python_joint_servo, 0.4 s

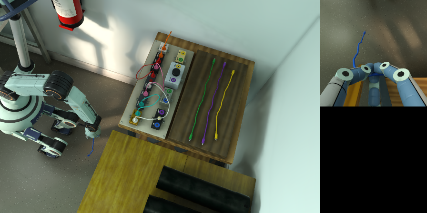R joints 0 37 116 0 21 -60, 379 2 486, -14 0 -99, 50 87 -7, 0, tips 0 -5 147, 5 3 147, -6 5 148. Torso joints 19. Base. Camera 837 -478 2196, -7 43 -90, 95 31 8
arm.servo_j([-0.004, 0.654, 2.022, 0.004, 0.365, -1.046])
arm.gripper.move(0.000)
arm.move_thumb(0.000, -0.005, 0.147)
arm.move_index(0.005, 0.003, 0.147)
arm.move_middle(-0.006, 0.005, 0.148)
torso.move(0.019)
base.move(0.000, 0.000, 0.000)

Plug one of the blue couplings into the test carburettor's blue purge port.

arm.servo_j([-0.002, 0.412, 2.083, 0.010, 0.515, -1.054])
arm.gripper.move(0.030)
arm.move_thumb(0.000, 0.017, 0.132)
arm.move_index(-0.022, -0.013, 0.124)
arm.move_middle(0.023, -0.013, 0.123)
